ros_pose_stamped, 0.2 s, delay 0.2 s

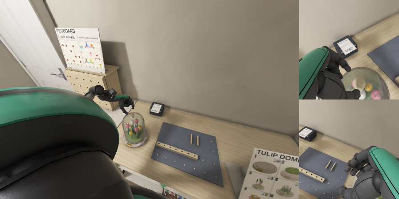R 420 -161 480, -18 38 -91, 91 42 -1, 30, tips 15 24 125, 21 69 126, 4 70 125, -12 70 122, -28 72 109. L 316 450 279, 7 -41 -91, -98 -17 0, 25, tips 15 -19 124, 15 -75 125, 7 -44 74, -10 -40 66, -22 -39 60. Base. Head 42 38. Camera 66 58 717, 58 53 -62, 67 -74 0
right_pose: {position: {x: 0.4204, y: -0.1610, z: 0.4797}, orientation: {x: -0.526, y: -0.823, z: -0.113, w: 0.182}}
right_gripper: {position: 0.0302}
right_thumb: {thumb_x: 0.0150, thumb_y: 0.0241, thumb_z: 0.1245}
right_index: {index_x: 0.0210, index_y: 0.0691, index_z: 0.1256}
right_middle: {middle_x: 0.0040, middle_y: 0.0695, middle_z: 0.1251}
right_ring: {ring_x: -0.0124, ring_y: 0.0701, ring_z: 0.1217}
right_little: {little_x: -0.0277, little_y: 0.0718, little_z: 0.1093}
left_pose: {position: {x: 0.3155, y: 0.4504, z: 0.2787}, orientation: {x: 0.748, y: -0.628, z: 0.164, w: 0.136}}
left_gripper: {position: 0.0253}
left_thumb: {thumb_x: 0.0149, thumb_y: -0.0190, thumb_z: 0.1244}
left_index: {index_x: 0.0151, index_y: -0.0747, index_z: 0.1252}
left_middle: {middle_x: 0.0065, middle_y: -0.0439, middle_z: 0.0740}
left_ring: {ring_x: -0.0103, ring_y: -0.0401, ring_z: 0.0663}
left_little: {little_x: -0.0216, little_y: -0.0387, little_z: 0.0595}
base: {forward: 0.0000, left: 0.0000, turn_left: 0.000}
head: {pan: 0.733, tilt: 0.665}

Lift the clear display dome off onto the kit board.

right_pose: {position: {x: 0.4205, y: -0.1612, z: 0.4797}, orientation: {x: -0.526, y: -0.823, z: -0.113, w: 0.182}}
right_gripper: {position: 0.0300}
right_thumb: {thumb_x: 0.0151, thumb_y: 0.0240, thumb_z: 0.1245}
right_index: {index_x: 0.0210, index_y: 0.0694, index_z: 0.1258}
right_middle: {middle_x: 0.0041, middle_y: 0.0689, middle_z: 0.1251}
right_little: {little_x: -0.0276, little_y: 0.0716, little_z: 0.1093}
left_pose: {position: {x: 0.3157, y: 0.4372, z: 0.2493}, orientation: {x: 0.747, y: -0.630, z: 0.164, w: 0.136}}
left_gripper: {position: 0.0248}
left_thumb: {thumb_x: 0.0148, thumb_y: -0.0191, thumb_z: 0.1244}
left_index: {index_x: 0.0151, index_y: -0.0751, index_z: 0.1250}
left_middle: {middle_x: 0.0065, middle_y: -0.0440, middle_z: 0.0741}
left_little: {little_x: -0.0213, little_y: -0.0386, little_z: 0.0596}
base: {forward: -0.0001, left: -0.0002, turn_left: 0.000}
